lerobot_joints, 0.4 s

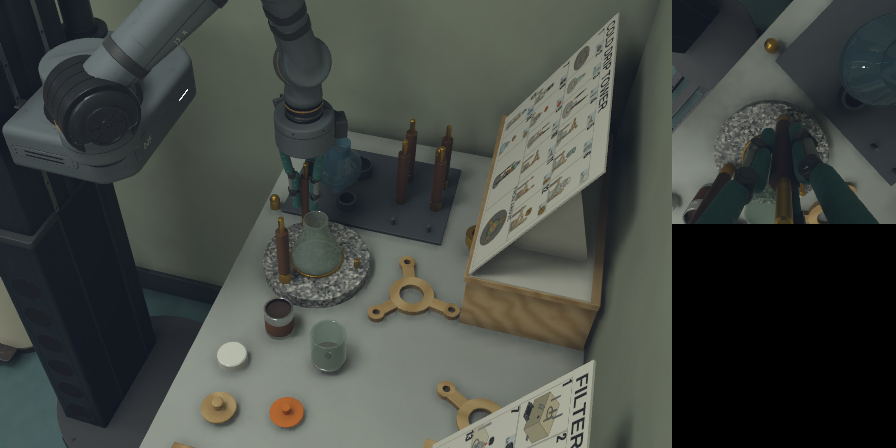R joints 53 -103 48 118 -4 17 46, 366 124 862, 0 0 -100, 0 100 0, 21. Torso joints 829. Camera 726 -842 1852, -21 67 -72, 95 30 0
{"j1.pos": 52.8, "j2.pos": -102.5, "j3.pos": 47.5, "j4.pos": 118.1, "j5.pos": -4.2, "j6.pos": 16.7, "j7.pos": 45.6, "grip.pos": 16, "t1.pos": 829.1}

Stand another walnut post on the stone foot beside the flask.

{"j1.pos": 53.0, "j2.pos": -102.7, "j3.pos": 49.2, "j4.pos": 117.7, "j5.pos": -3.9, "j6.pos": 15.2, "j7.pos": 46.1, "grip.pos": 10, "t1.pos": 829.1}
